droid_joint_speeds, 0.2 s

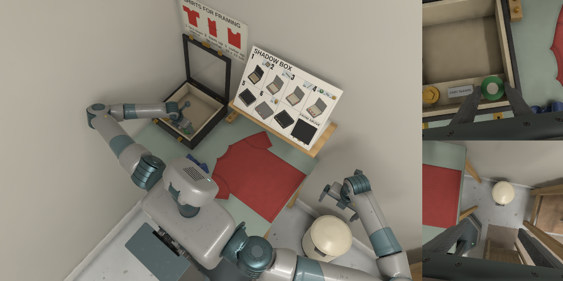R joints 79 69 -77 123 -92 95 -127, 480 -376 279, 0 0 -100, 1 -100 0, 128. L joints 32 81 -58 118 62 -61 40, 464 487 99, 22 -1 -97, -2 -100 0, 58. Torso joints 823. Base. Camera -76 -301 1565, 33 37 -87, 63 -77 -9

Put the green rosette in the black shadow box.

[0.00, 0.01, 0.00, 0.01, 0.00, 0.00, 0.00, 0.00, -0.09, -0.10, -0.05, -0.09, -0.17, 0.06, 0.09, 0.62, 0.001, 0.000, 0.000, 0.00]
